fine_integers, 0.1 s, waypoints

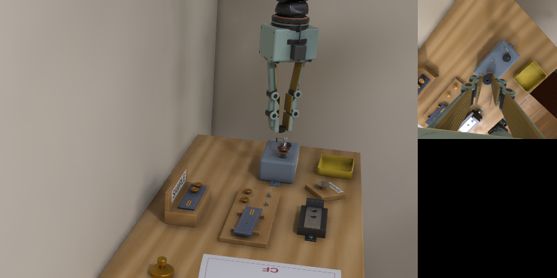R 525 -427 1005, 0 0 -100, -83 -56 0, 24. Camera 416 1122 1507, 17 -92 -34, -98 -20 5
52487,-42669,100475,27755,-14692,57,2413

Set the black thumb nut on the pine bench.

58305,-42858,97168,26394,-17009,-24,1478
